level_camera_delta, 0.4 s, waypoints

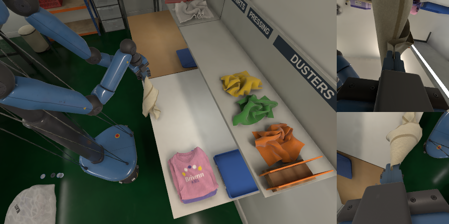R -158 700 672, 19 97 14, -72 24 -65, 3. L -165 815 709, 35 0 -94, 94 0 35, 5. Base. Camera 1002, -3 86 51, 100 3 0

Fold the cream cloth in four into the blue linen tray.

R502497497504503500502 L501497500503501498498 B500500500
